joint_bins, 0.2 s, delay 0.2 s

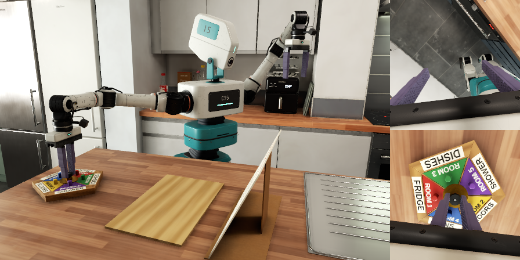R joints 73 113 -72 66 -85 94 100, 144 -763 53, 0 0 -100, 56 -83 0, 25. L joints -16 147 51 79 144 -113 36, 363 250 376, 0 0 -100, 0 -100 0, 128. Torso joints 355. Base. Camera 1263 -991 488, -78 57 -25, 59 81 0

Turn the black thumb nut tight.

132 129 126 130 127 128 214 0 128 128 128 128 128 128 128 255 128 128 128 128
